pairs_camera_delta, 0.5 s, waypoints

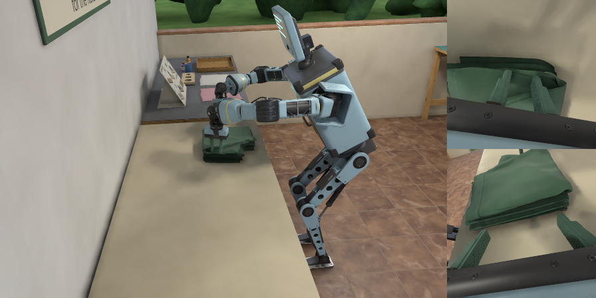R -3 -189 2279, 7 82 -57, -100 6 -4, 110. L -35 5 1964, -1 89 46, -97 -12 21, 33. Base. Camera 1764, -3 -89 -46

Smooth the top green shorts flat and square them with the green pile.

R: position x=-1 y=+0 z=+0 | L: position x=-11 y=-31 z=-5 rotation rx=-0.7 ry=-8.0 rz=-5.6 grip=-7 | base forward=+0 left=+0 turn_left=+0.0
